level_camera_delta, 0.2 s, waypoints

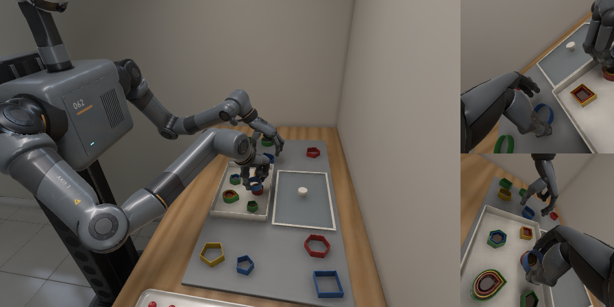R 34 531 678, -1 100 0, 67 1 74, 44, tips 17 14 123, 26 74 124, 6 75 125, -13 42 57. L 93 530 859, 0 100 0, -97 0 24, 73, tips 17 -2 124, 28 -91 125, 6 -91 124, -13 -40 66. Base. Camera 606, -5 53 85, 100 9 0

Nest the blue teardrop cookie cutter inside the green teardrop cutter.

R507502511500500500485t501513499i499494499m500494499r500499500 L505503514501490499501t500500500i500500500m500500500r500500500 B500500500
